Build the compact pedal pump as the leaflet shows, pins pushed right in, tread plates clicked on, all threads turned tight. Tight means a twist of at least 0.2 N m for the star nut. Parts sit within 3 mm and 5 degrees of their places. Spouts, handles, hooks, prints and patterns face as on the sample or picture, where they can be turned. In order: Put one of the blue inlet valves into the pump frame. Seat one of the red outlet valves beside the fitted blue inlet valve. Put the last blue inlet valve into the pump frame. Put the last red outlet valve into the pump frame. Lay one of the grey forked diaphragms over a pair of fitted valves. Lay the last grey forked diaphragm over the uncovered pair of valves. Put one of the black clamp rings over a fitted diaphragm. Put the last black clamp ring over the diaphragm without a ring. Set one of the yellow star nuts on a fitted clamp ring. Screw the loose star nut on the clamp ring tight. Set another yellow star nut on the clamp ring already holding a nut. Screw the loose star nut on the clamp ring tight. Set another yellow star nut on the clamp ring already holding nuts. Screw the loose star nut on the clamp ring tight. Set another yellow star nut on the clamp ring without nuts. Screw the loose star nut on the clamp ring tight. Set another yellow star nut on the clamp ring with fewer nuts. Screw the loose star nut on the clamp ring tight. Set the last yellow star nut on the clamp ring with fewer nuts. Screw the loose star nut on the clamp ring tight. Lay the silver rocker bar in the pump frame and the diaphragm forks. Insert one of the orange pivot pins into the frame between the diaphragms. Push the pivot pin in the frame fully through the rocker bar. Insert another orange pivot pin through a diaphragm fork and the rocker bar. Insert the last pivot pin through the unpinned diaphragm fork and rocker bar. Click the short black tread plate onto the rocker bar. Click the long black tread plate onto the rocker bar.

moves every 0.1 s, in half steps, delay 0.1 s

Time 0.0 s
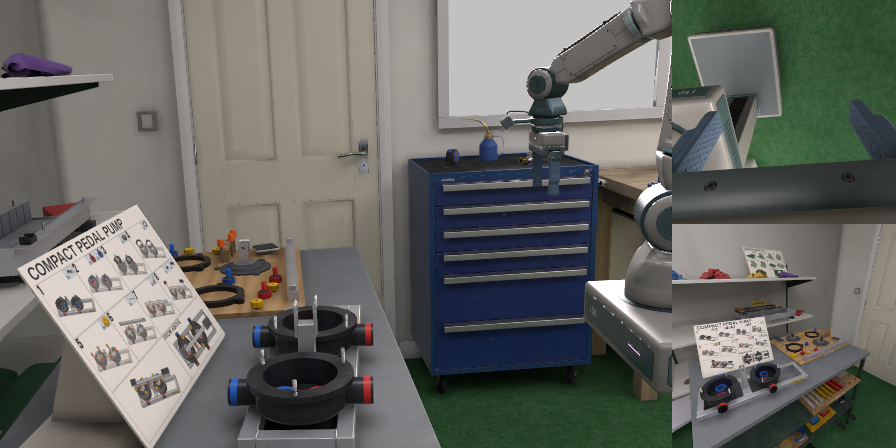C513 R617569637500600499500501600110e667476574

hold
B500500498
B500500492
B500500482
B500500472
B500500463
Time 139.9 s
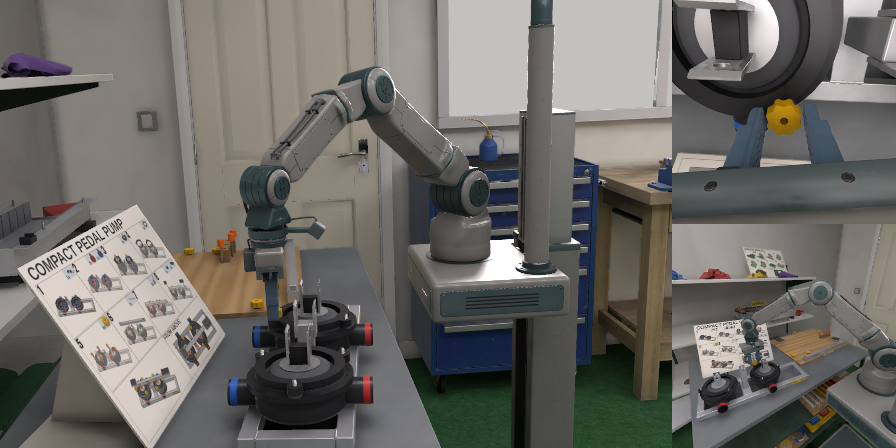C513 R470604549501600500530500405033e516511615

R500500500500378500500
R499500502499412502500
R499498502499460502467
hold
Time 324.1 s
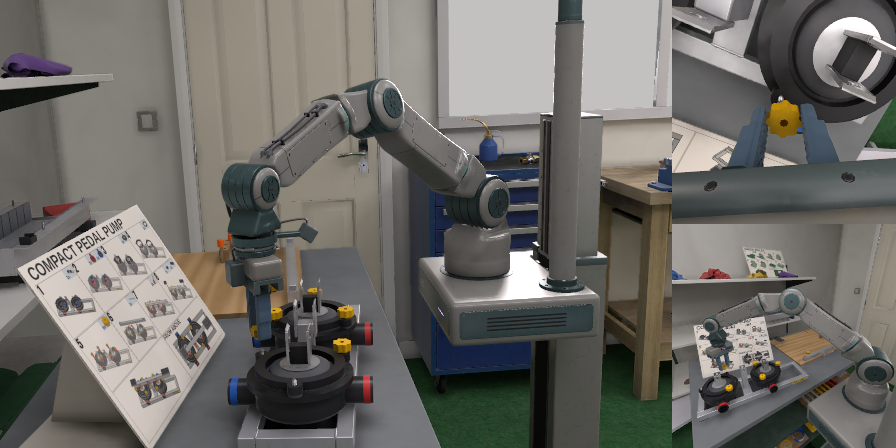C513 R468599511500600500543500410028e518516579

R500520503
R502516501
R500512500
R500508500
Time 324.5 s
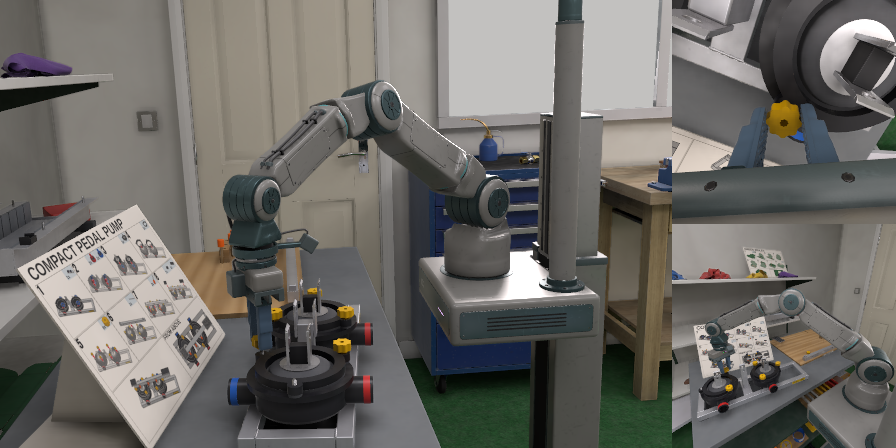C513 R468603512500600500543500410028e517517579

R500506500
R500504500
hold
hold
R502504501500548500500
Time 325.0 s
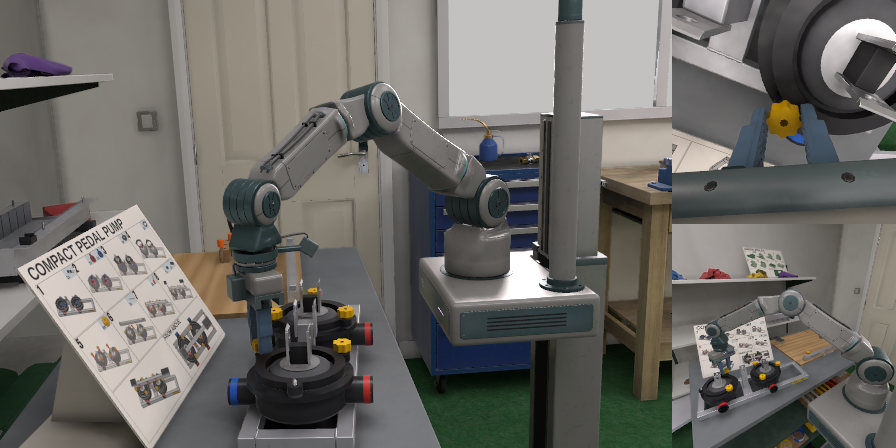C513 R468604512500600500543500410028e517517579

R502504501498598499500e522494481
R502504501498622499500
R502504501498624499500
R502504501498624499500
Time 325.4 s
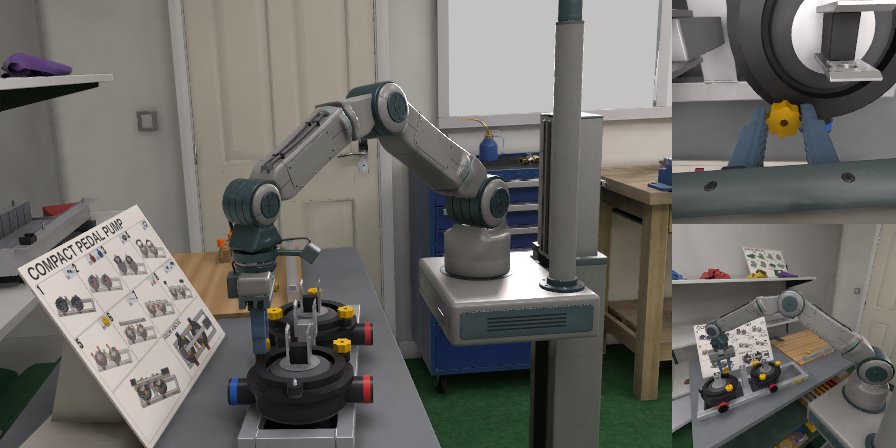C513 R468604512500600500480500402028e522516575

R502504501498624499500
R502504501498624499500
R503504500498624499500
R503504500500624500500e528502473
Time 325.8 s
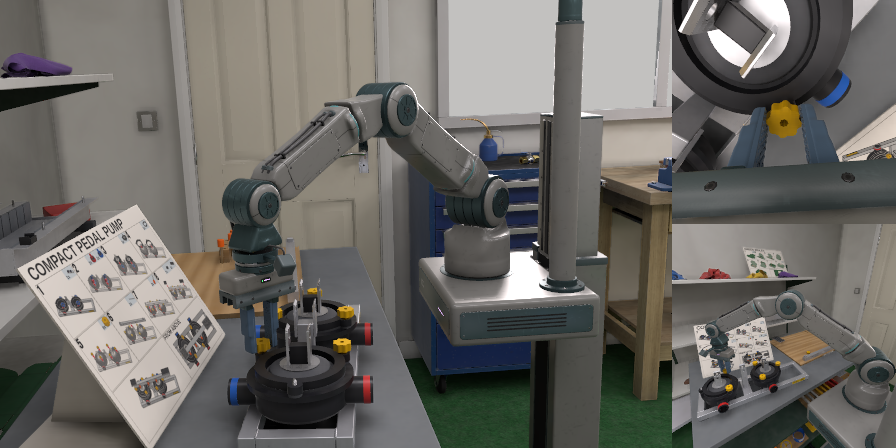C513 R468604512500600500412500452028e526516571

R503504500500626500500
R503504500498626499500
R503504500498624499500
R503504500498624499500
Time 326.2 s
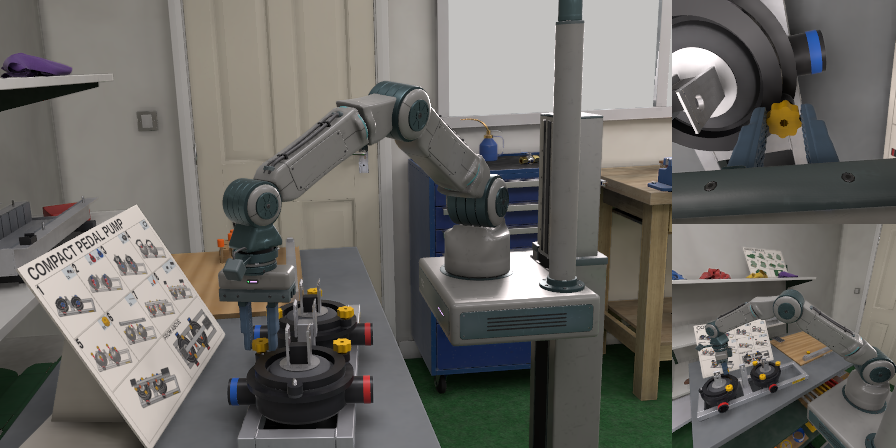C513 R468604512500600500407500537028e530517567

R503504500498624499500
R503502500498624499500
R504502501498624499500e524510475
R504504501498624499500
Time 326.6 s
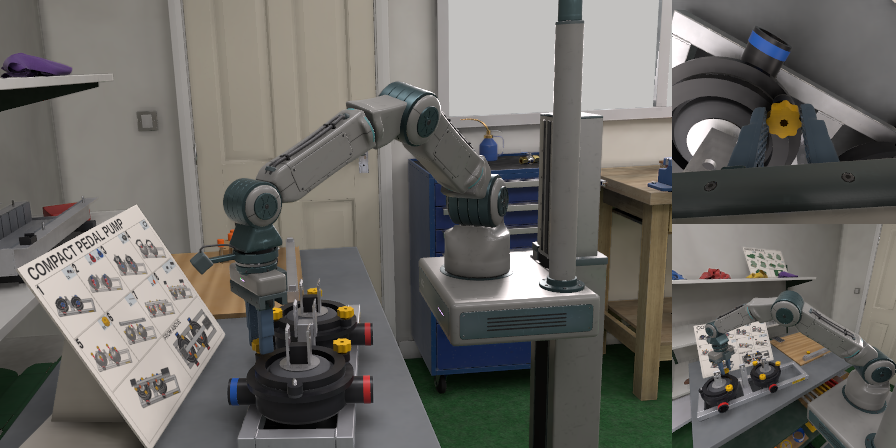C513 R468604512500600500468500595028e535518563

R504504501498624499500
R504504501498624499500
R504504501498624499500
R504504501498626499500
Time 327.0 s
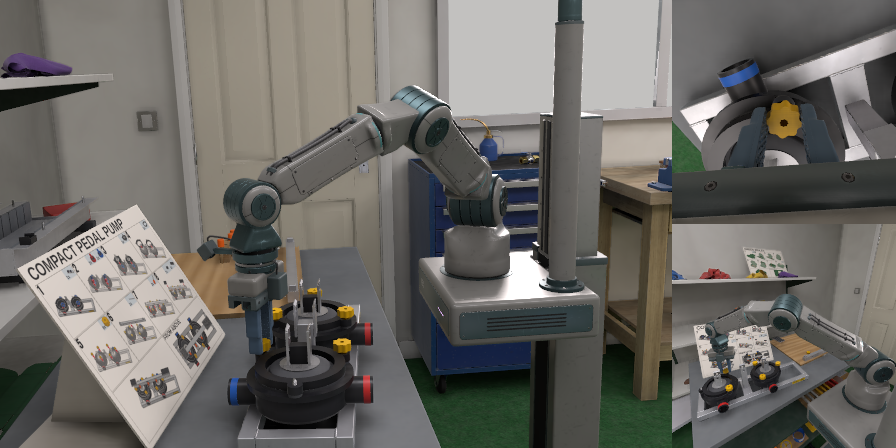C513 R467604512500600500552500585028e538521559

R504504501498626499500e523516477
R506504499498624499500
R506504499500624500500
R506504499500624500500
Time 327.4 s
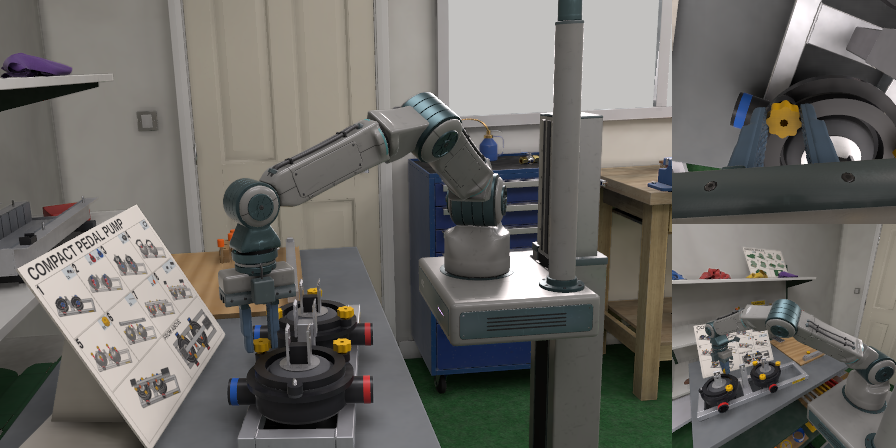C513 R467604512500600500599500515028e542524555

R504504501500624500500
R504504501500624500500
R504504501500616500500e519520482
R506504499500576500500
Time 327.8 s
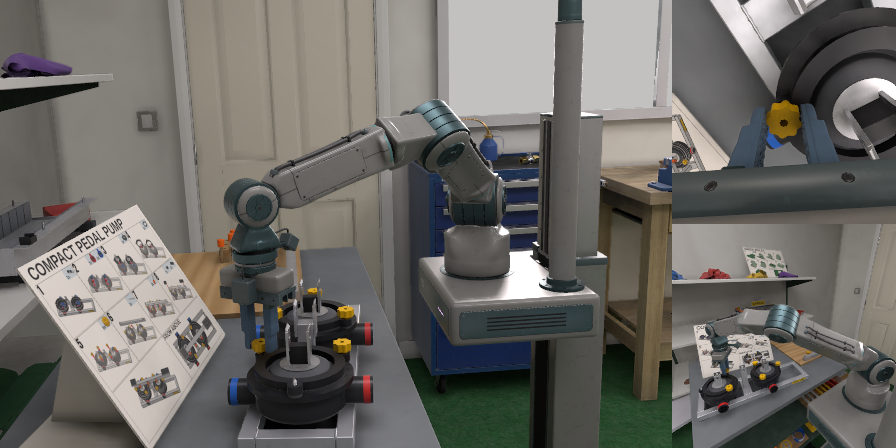C513 R467604512500600500575500434028e545528551

R506504499500532500500
hold
hold
R506504499500500500510
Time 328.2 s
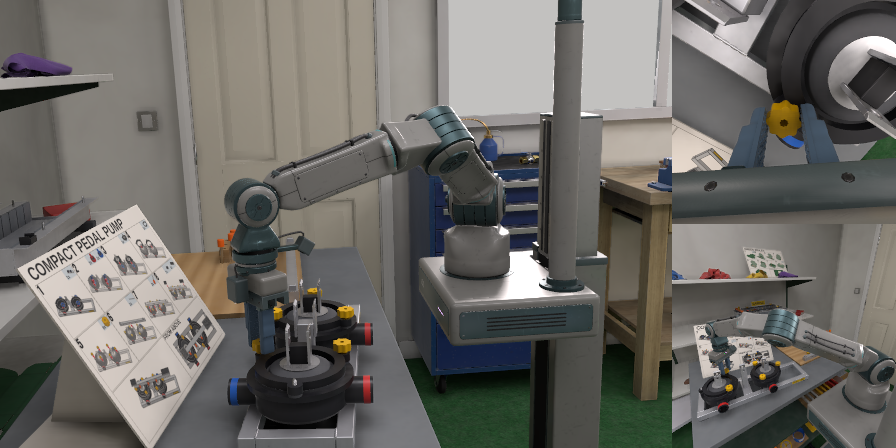C513 R467604512500600500558500418028e545528551

R506504499500500500505
R504502501
hold
R500498500500492500500
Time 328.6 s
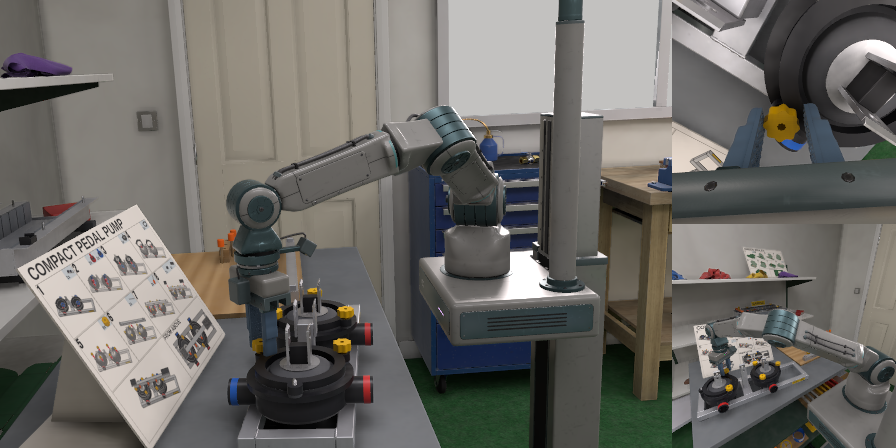C513 R468604512500600500558500418033e546528551

R500500500500454500500
R500500500500412500500
R500500500500388500500
R498498499500384500500e486486515
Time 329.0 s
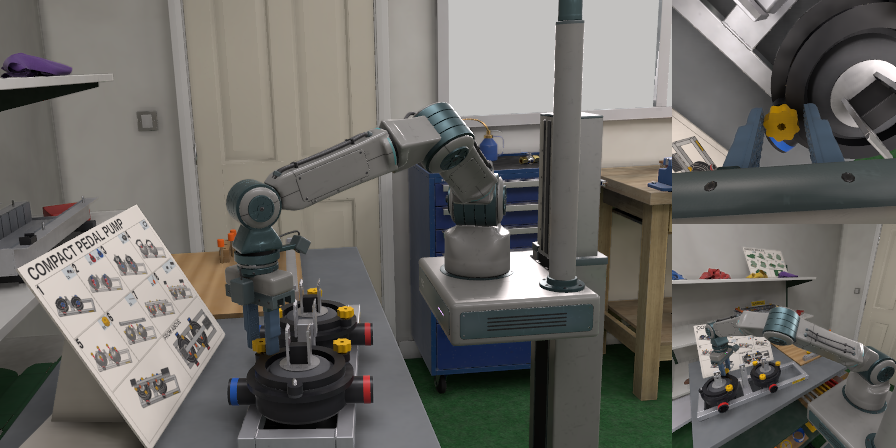C513 R468604512500600500586500448033e544526553

R500498497500382500500
R500498500500382500500
R500498500500384500500
R500498500500384500500
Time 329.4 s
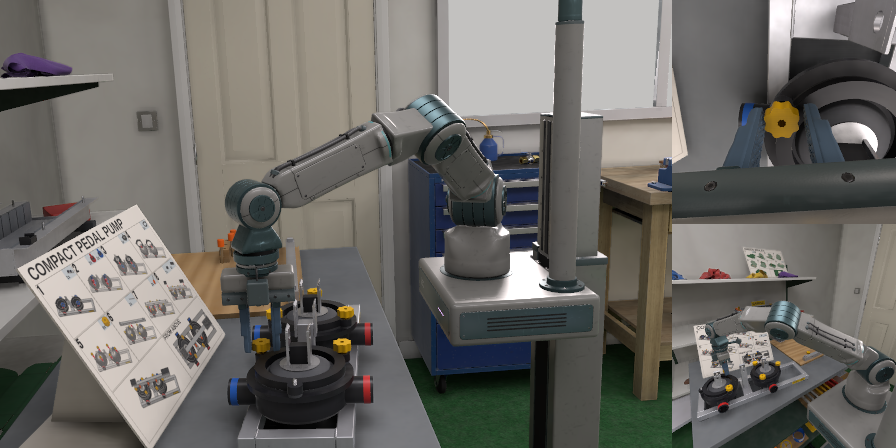C513 R468604512500600500596500528033e541523556

R500500500500382500500e485488516
R499500502500382500500
R499500502500384500500
R499498502500384500500
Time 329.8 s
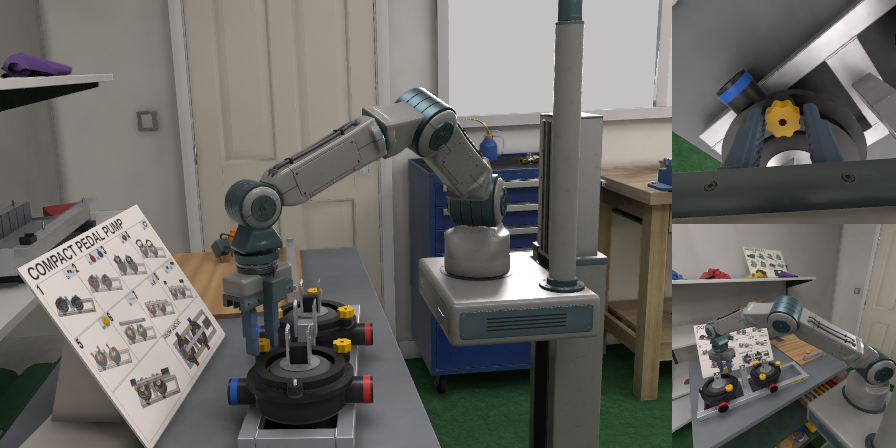C513 R468604512500600500544500590033e537520560

R499500502500384500500
R500498500500384500500
R500498500500384500500e483492515
R500500500500382500500
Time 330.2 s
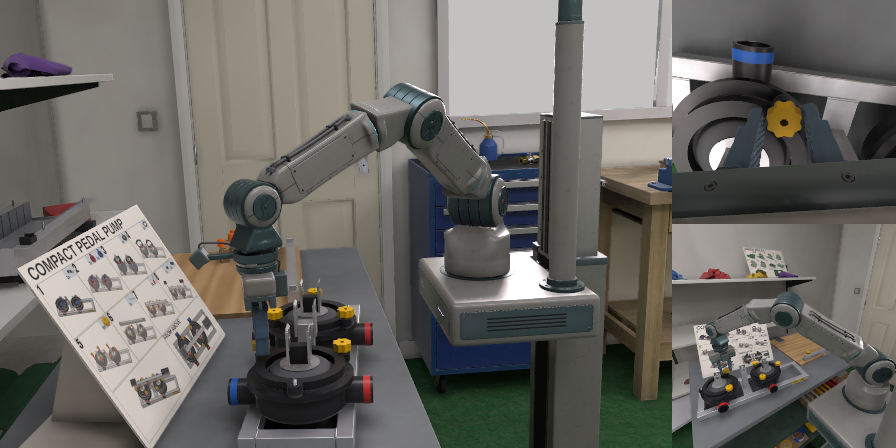C513 R468604512500600500463500593033e533518564

R500500500502382501500
R499500502502384501500
R499498502500384500500
R499498502500384500500
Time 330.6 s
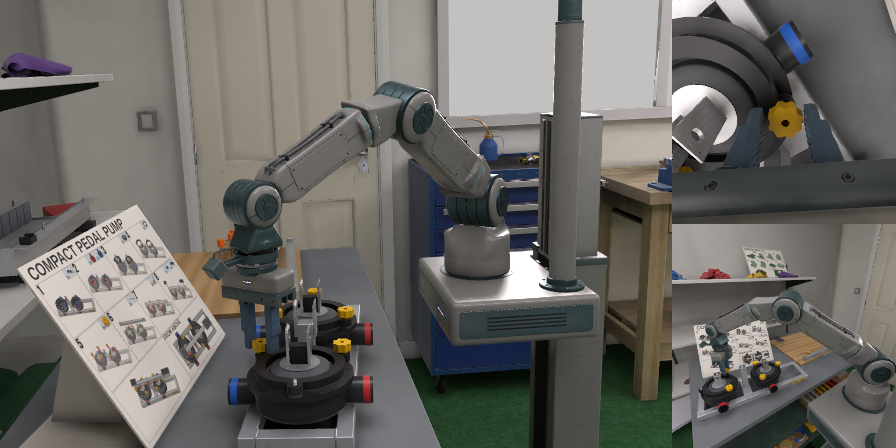C513 R468604512500600500407500536033e529516568

R499500502500384500500
R500500500500384500500e483500515
R500500500500384500500
R500500500499382502500
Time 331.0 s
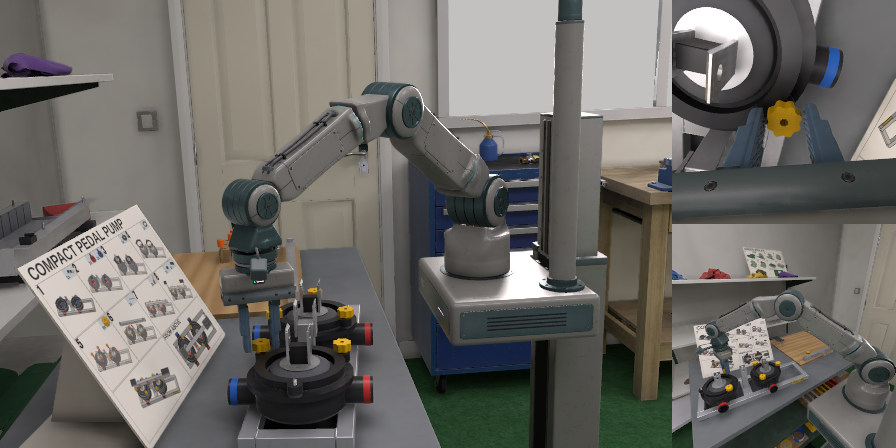C513 R468604512500600500411500455033e525516572

R499500502499382502500
R499500502502384501500
R499500502502384501500
R500500500500392500500
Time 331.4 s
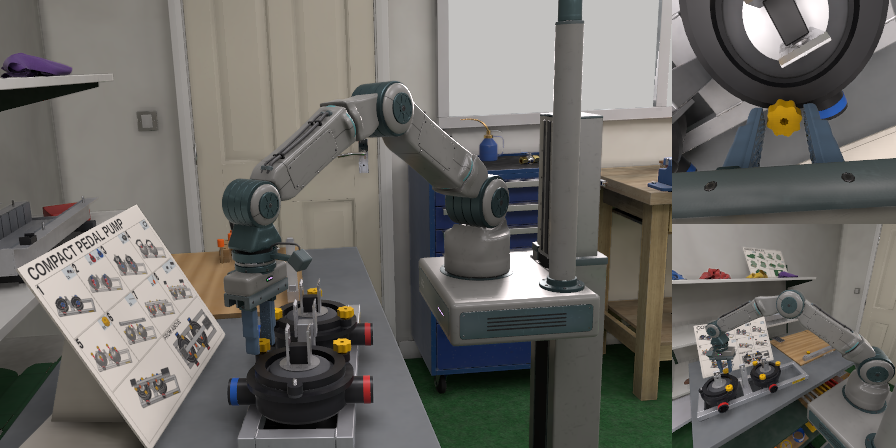C513 R468604512500600500473500404033e521516576

R499498502500430500500
R500498500500472500467
hold
R500500503500500500500
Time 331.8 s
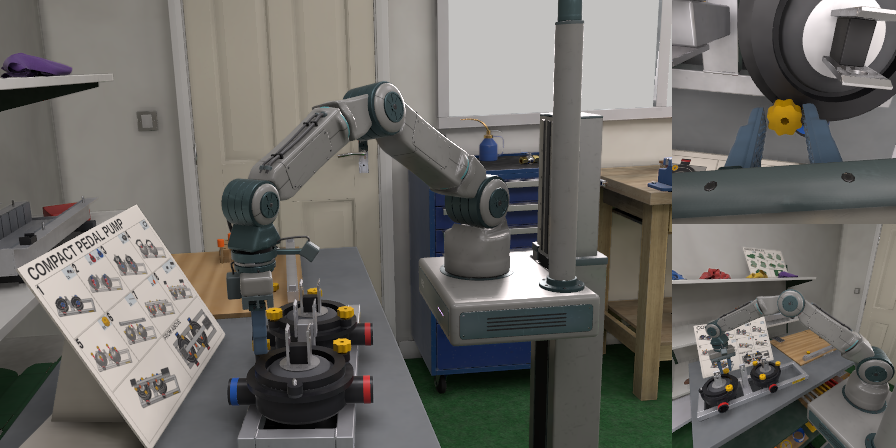C513 R468604512500600500515500401029e519517578

hold
R502500501500508500500
R502500501500546500500
R502500501500588500500e522496481
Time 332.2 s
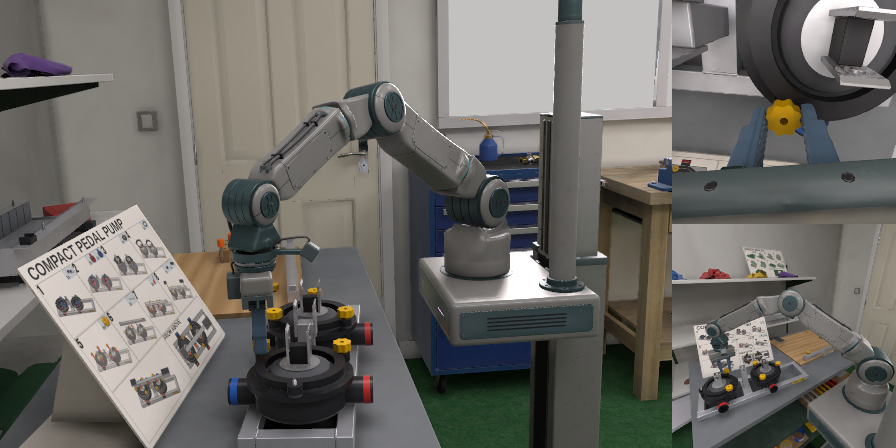C513 R468604512500600500503500400028e519517577

R502500501500612500500
R502500501498618499500
R500500500498618499500
R501500498498616499500
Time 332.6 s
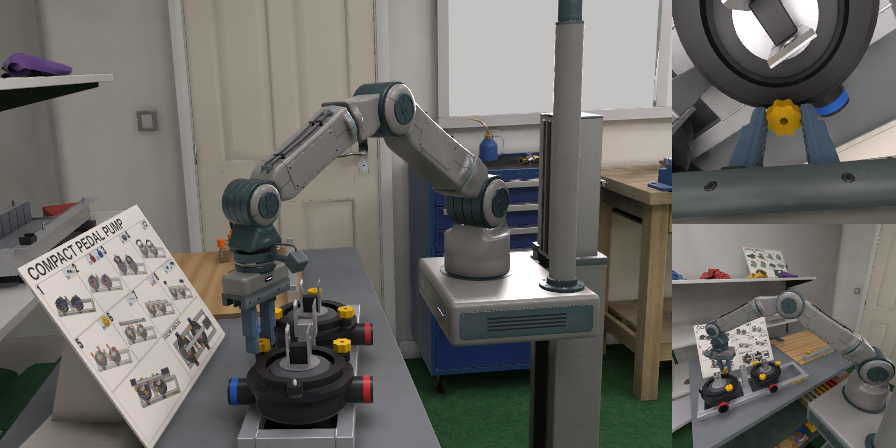C513 R468604512500600500429500429028e524516573

R501500498498616499500
R501500498498618499500
R501500498498618499500e524502475
R500500497498616499500
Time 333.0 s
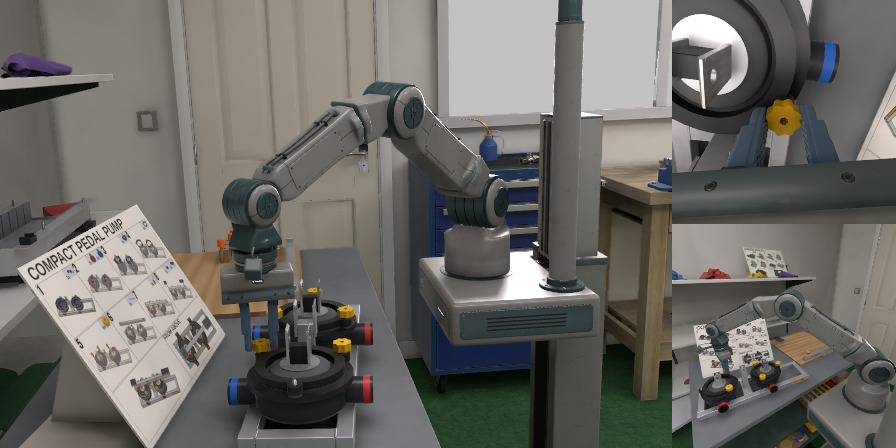C513 R468604512500600500400500505028e528516569

R500502497498616499500
R500502497498616499500
R500502497498618499500
R498502499498618499500
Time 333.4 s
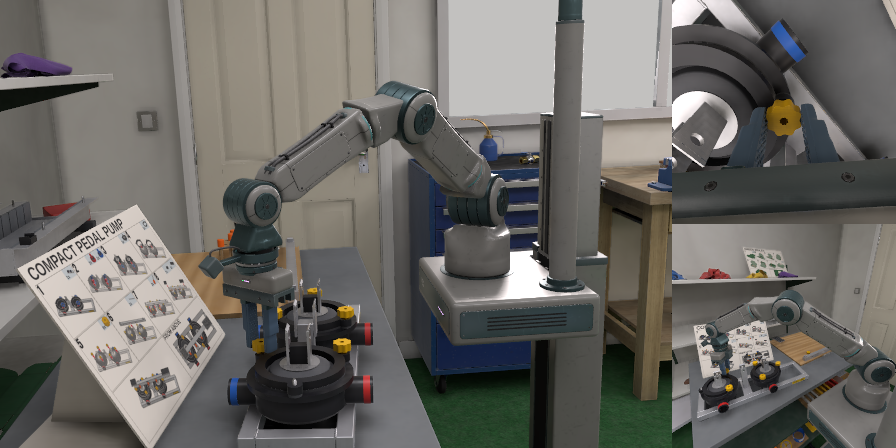C513 R468604512500600500436500577028e532517565

R498502499498616499500
R498502499498616499500e521512479
R498502499498616499500
R498502499499618502500
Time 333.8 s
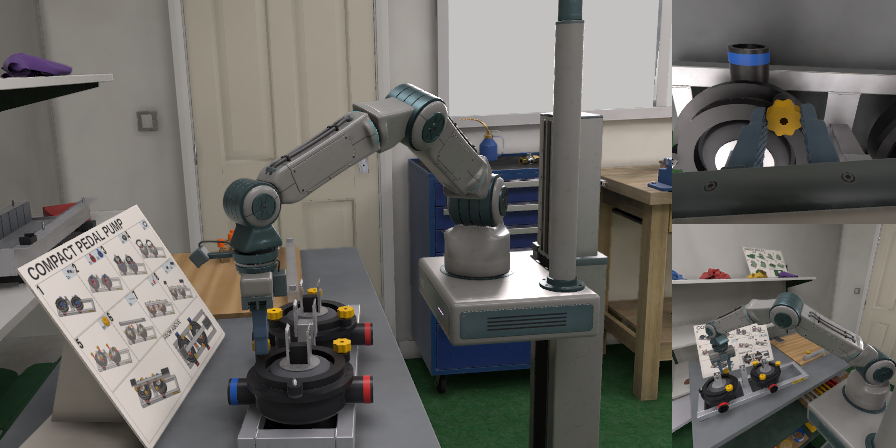C513 R468604512500600500513500599028e536520561

R500502500499618502500
R500502500500618500500
R500502500500616500500
R500502503500616500500
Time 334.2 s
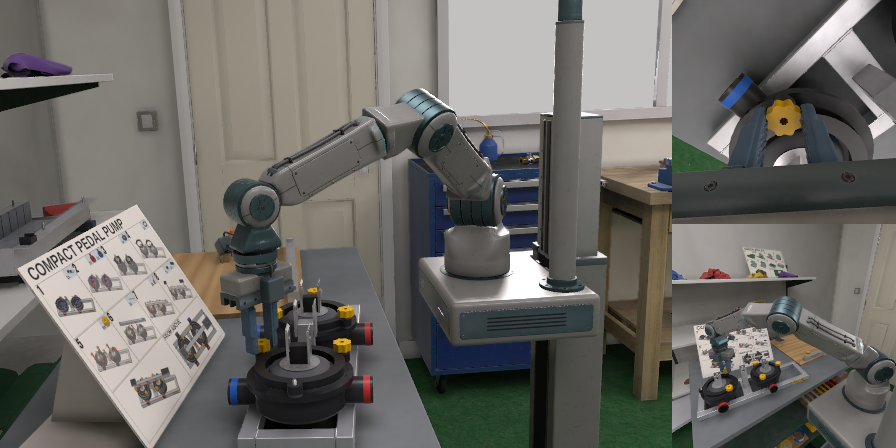C513 R468604512500600500582500557028e539522557

R500502503500616500500e520516480
R500502503500618500500
R502502501500618500500
R503502502500618500500
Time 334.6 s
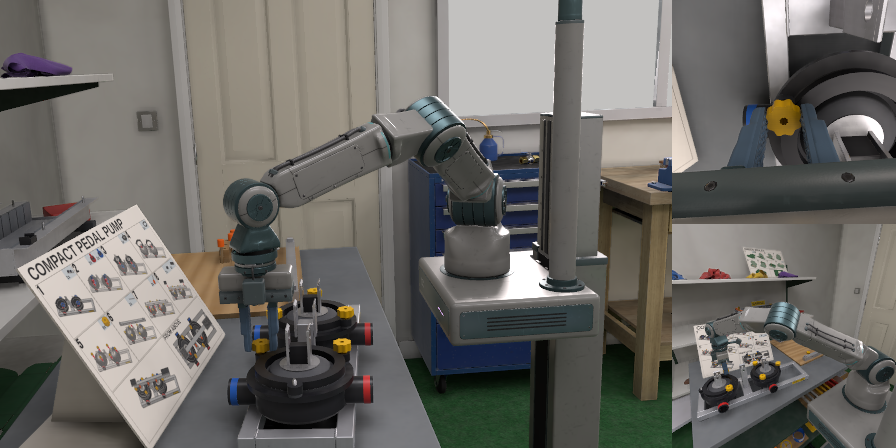C513 R467604512500600500597500478028e543526553

R503502502500616500500
R503502502500608500500
R503502502500570500500e511514488
R503502502500530500500
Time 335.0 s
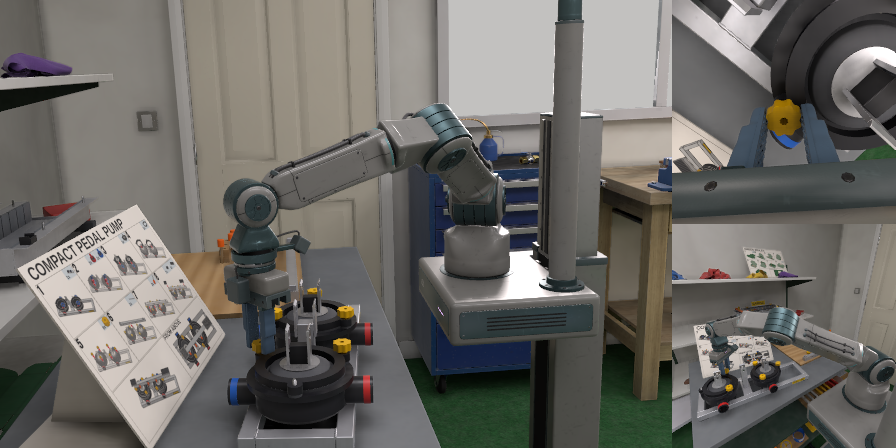C513 R467604512500600500560500420028e545528551

hold
hold
R504502501500498500510
R504502501500498500505
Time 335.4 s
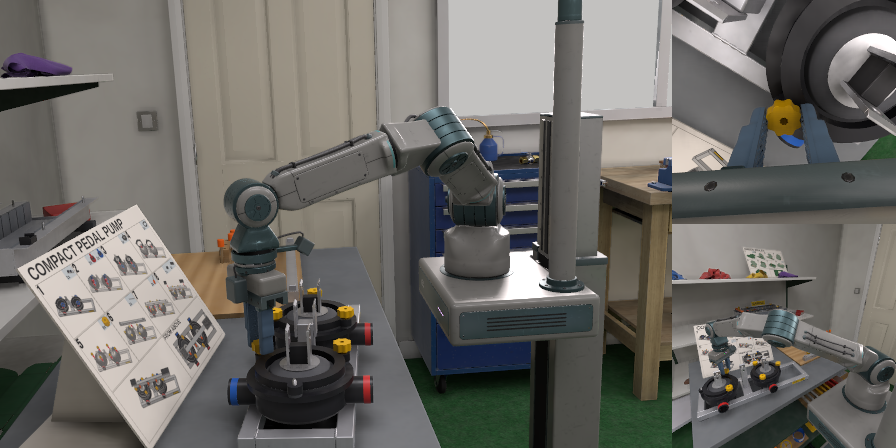C513 R467604512500600500557500418034e545529551

R503502502
hold
R499500502500492500500
R500500500500454500500
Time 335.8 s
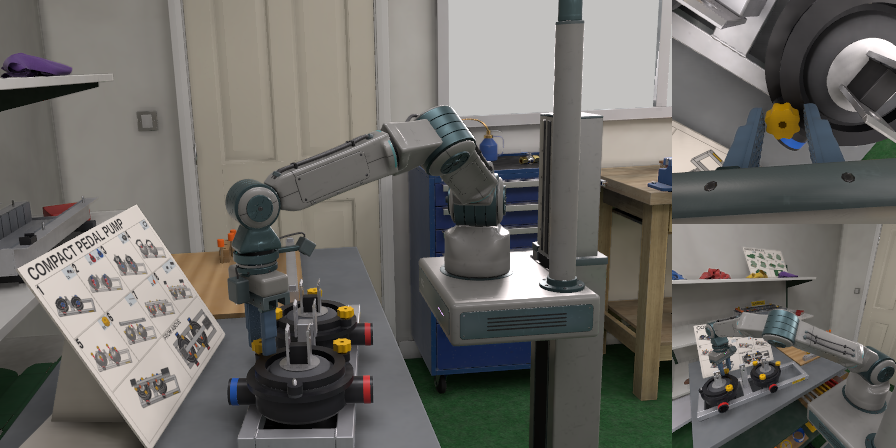C513 R468604512500600500559500419033e545529551

R500500500500412500500
R499498502500388500500
R500498500500382500500
R500500500500382500500e487486513
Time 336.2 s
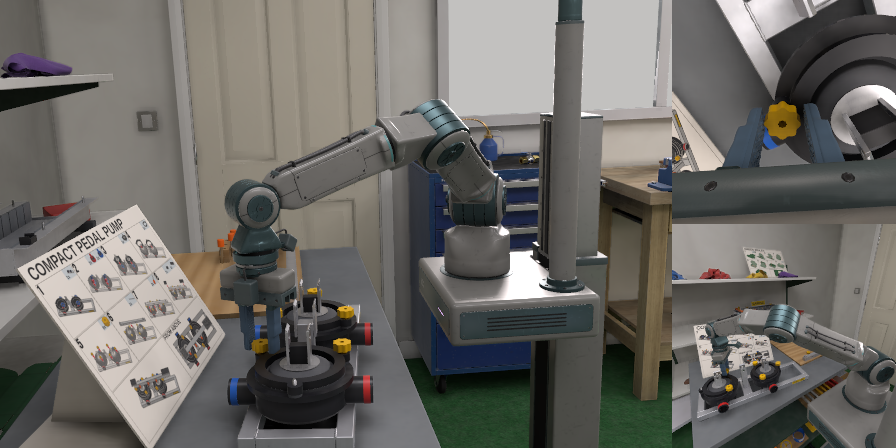C513 R468604512500600500597500477033e543525554

R500500500500384500500
R499500502500384500500
R499498502500384500500
R499498502500382500500
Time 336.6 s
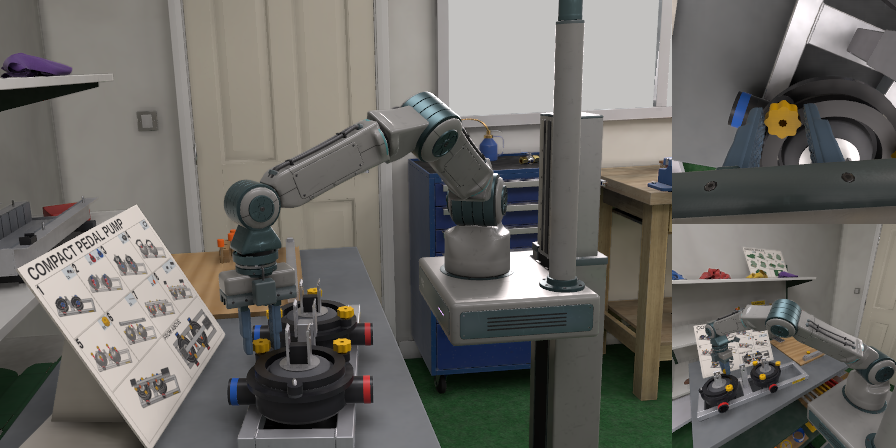C513 R467604512500600500583500556033e540522557

R500500500500382500500
R498500499500384500500e485492516
R500498500500384500500
R500500500500384500500
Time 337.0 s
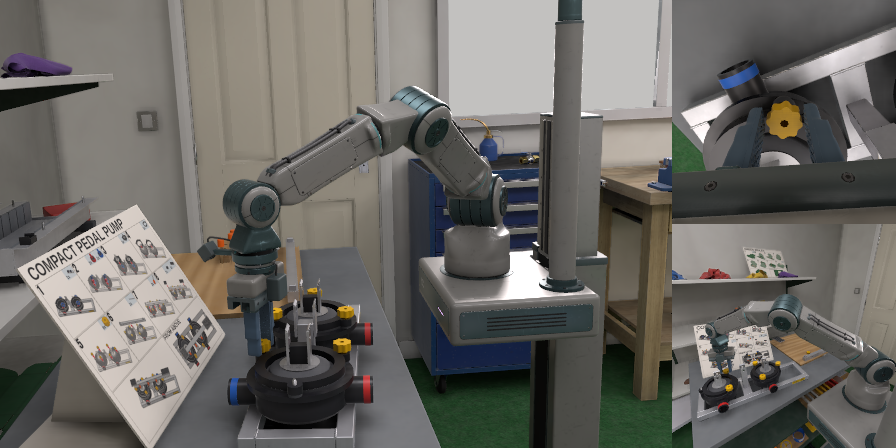C513 R467604512500600500514500599033e536520561

R500500500500384500500
R499498502500384500500
R499498502500382500500
R499500502500382500500e485494516
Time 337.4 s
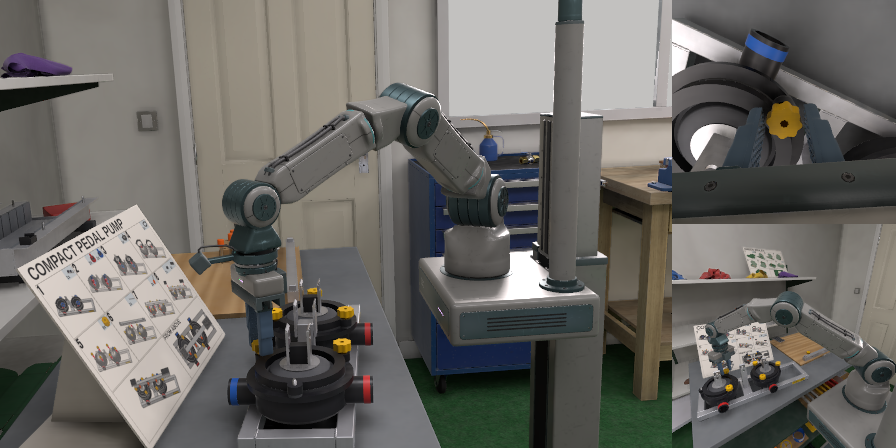C513 R467604512500600500436500577033e532518565

R500500500500384500500
R500500500500384500500
R500500500499384502500
R499500502499384502500
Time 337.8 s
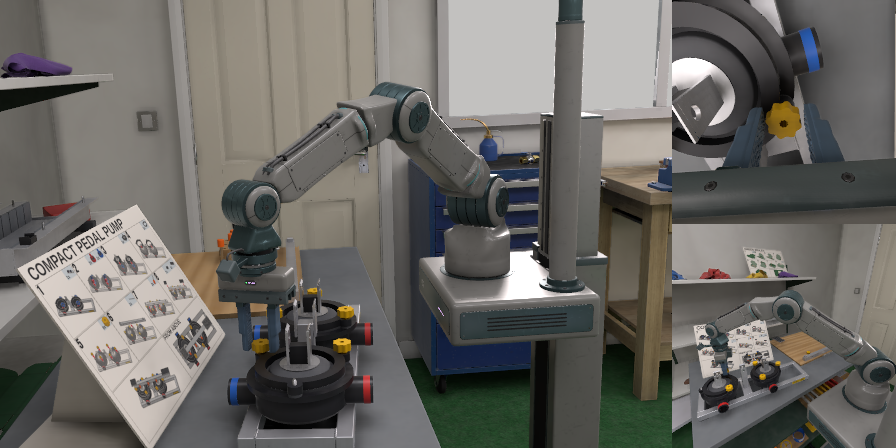C513 R467605512500600500400500505033e528517569

R500498500502384501500
R499500502502382501500
R499500502500382500500
R499500502500384500500e482500517
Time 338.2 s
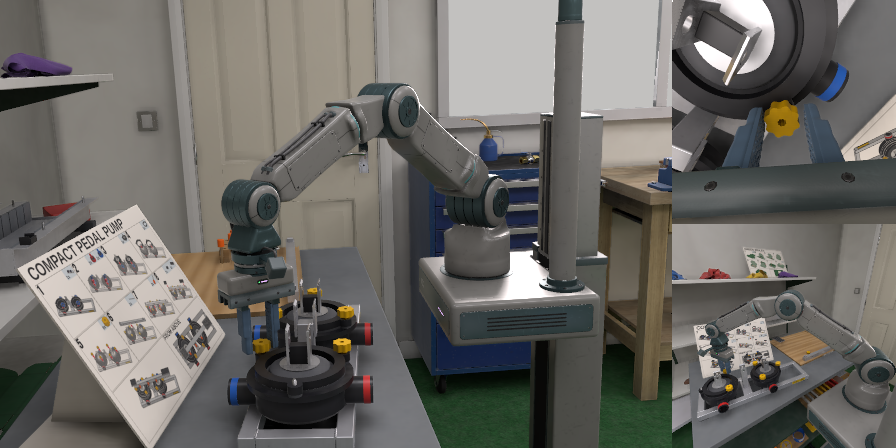C513 R467605512500600500429500430033e523516573

R500498500500384500500
R500502500502384501500
R499500502502390501500
R499500502500430500500
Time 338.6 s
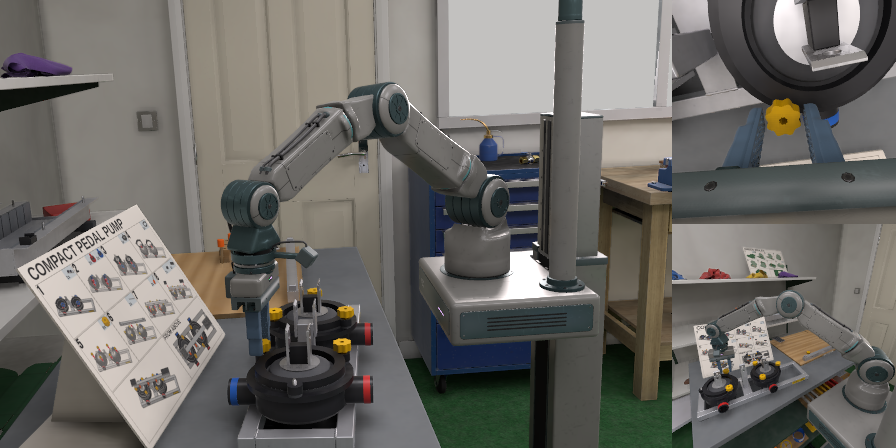C513 R467605512500600500502500400033e520517576

R500498500498472499467
hold
hold
hold
R502500501500508500500
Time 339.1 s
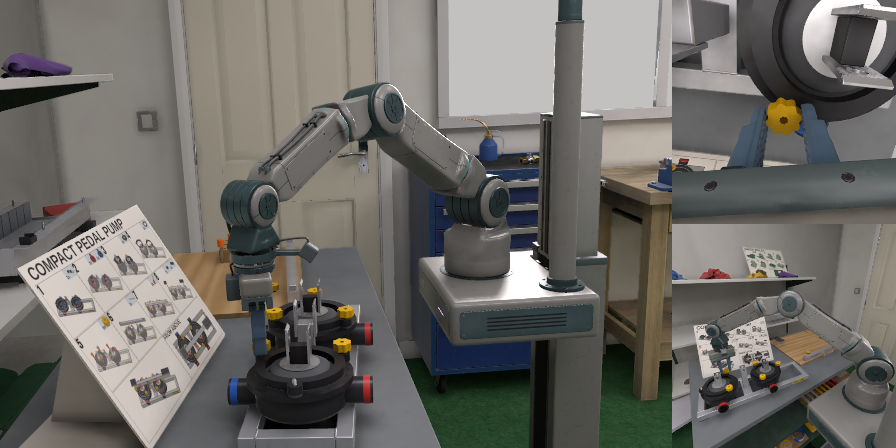C513 R467605512500600500515500401028e519517577

R502500501500546500500
R502500501500588500500
R502500501500612500500
R500500500500616500500e527498478
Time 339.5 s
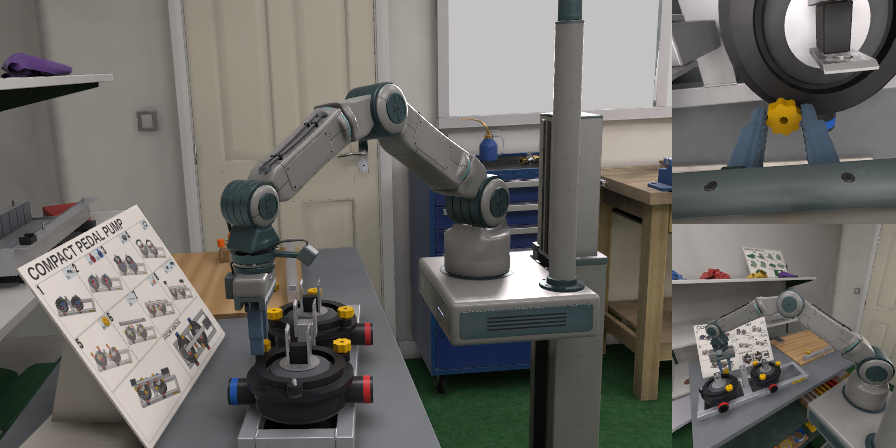C513 R467605512500600500474500403028e521516575

R501500498500616500500
R501500498498618499500
R500500497498618499500
R500500497500616500500
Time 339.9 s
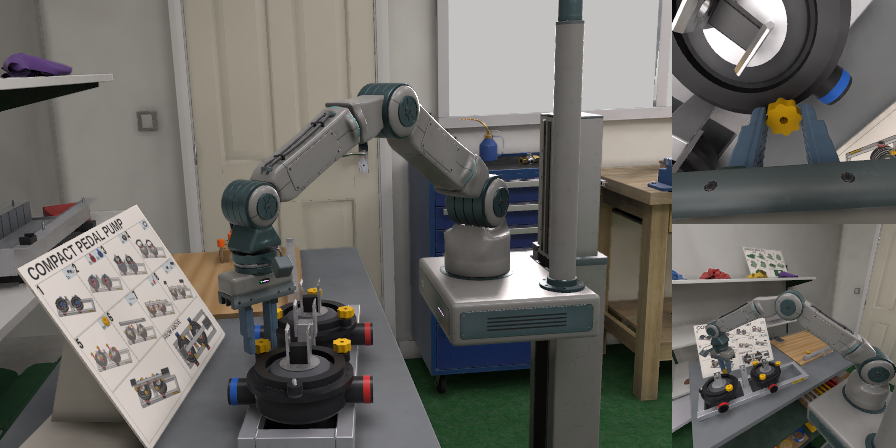C513 R467605513500600500411500454028e526516571

R498500496500616500500
R498500496498616499500
R498500496498618499500e523506477
R496500495498618499500
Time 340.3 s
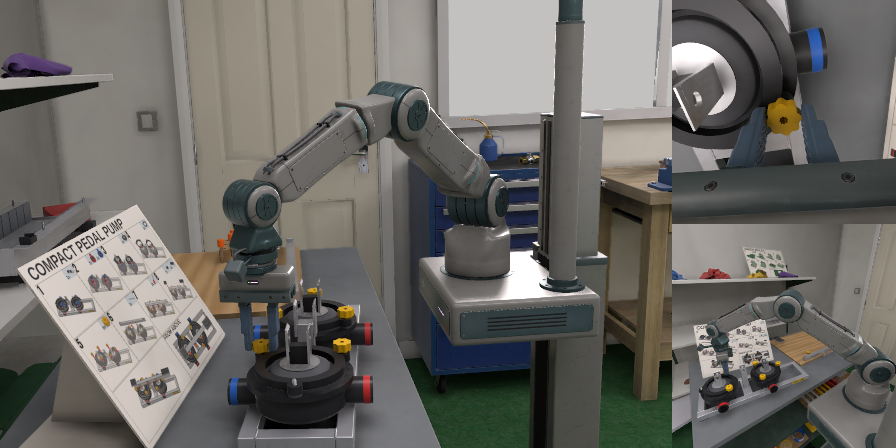C513 R468604513500600500406500534028e530517567

R496500495500616500500
R495500496497616500500
R495500496499618502500
R495500496499618502500
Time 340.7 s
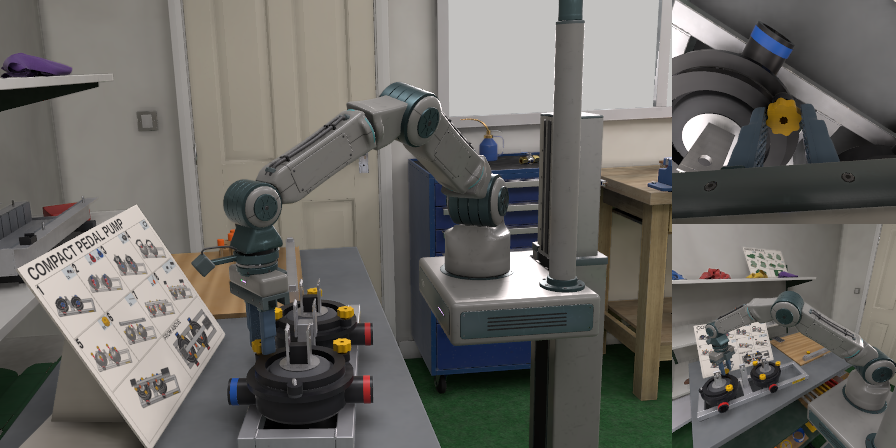C513 R468604512500600500462500593028e534518563

R494500498499616502500
R496500499499616502500e519514479
R496500499499618502500
R494500501500618500500
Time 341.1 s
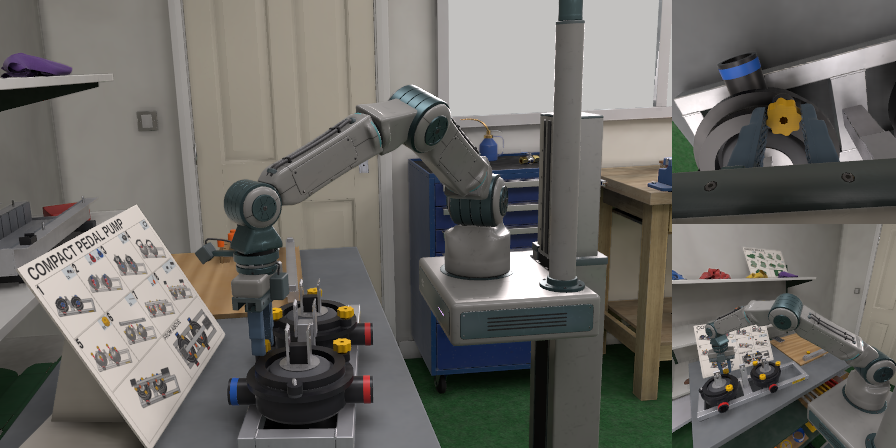C513 R468604512500600500543500590028e538521559

R496500502500616500500
R496500502500616500500
R498500503500618500500e519516479
R499500504500618500500
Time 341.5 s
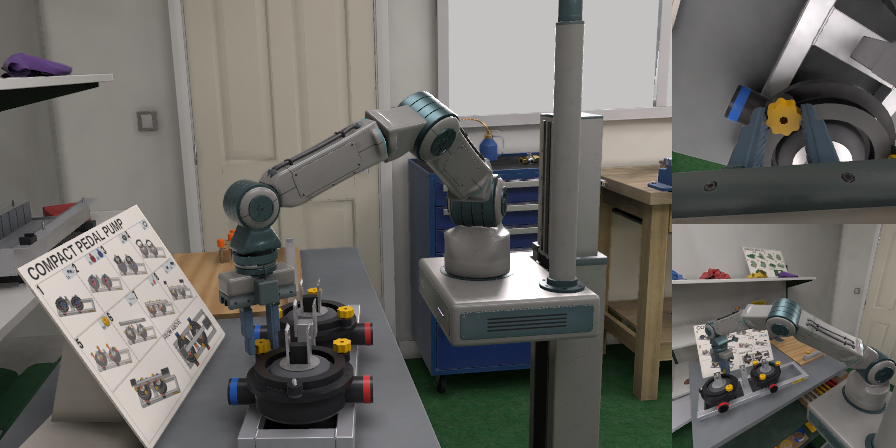C513 R468604511501600500596500530028e541524555

R499500504500618500500
R501500506500616500500
R501500506500616500500
R502500504501610498500e515522484
